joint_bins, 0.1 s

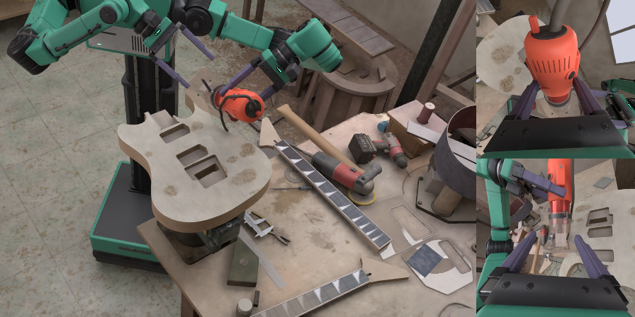R joints 81 1 -53 99 -110 71 54, 327 248 466, 20 82 -53, 67 -51 -54, 80. L joints 5 77 34 84 -63 102 16, 404 353 454, 41 -64 -64, 3 -70 72, 64. Torso joints 872. Camera 1297 420 1263, -66 -3 -75, -15 98 10

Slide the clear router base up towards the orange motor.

126 128 126 125 128 125 122 255 128 128 128 128 128 128 128 172 128
